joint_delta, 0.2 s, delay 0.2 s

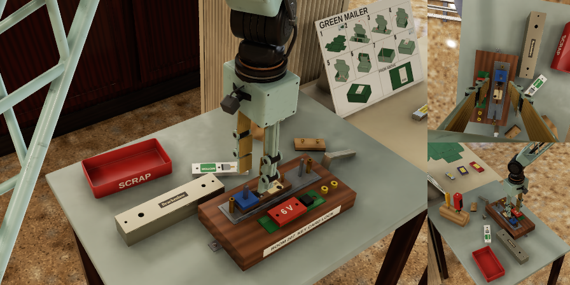R joints -30 39 106 -1 34 29, 682 375 143, 2 0 -100, -3 100 0, 58. Torso joints 152. Base. Camera 241 -161 778, 42 66 -63, 84 -54 0

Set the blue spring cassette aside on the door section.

R492533519510456499500 B500500500
